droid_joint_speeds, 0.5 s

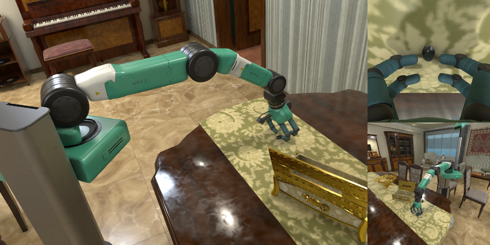R joints 42 85 42 0 40 -90, 588 -482 12, 17 -16 -97, 67 74 0, 31, tips 18 -23 131, 18 23 131, -18 23 131, -18 -23 130. Torso joints 901. Camera -454 -649 766, 73 42 -54, 42 -90 -14

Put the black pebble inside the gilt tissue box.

[0.00, 0.06, -0.08, 0.00, 0.02, 0.00, 0.78, 0.000, 0.004, 0.001, 0.000, -0.002, 0.000, 0.000, -0.003, 0.000, 0.000, 0.004, 0.001, 0.000]
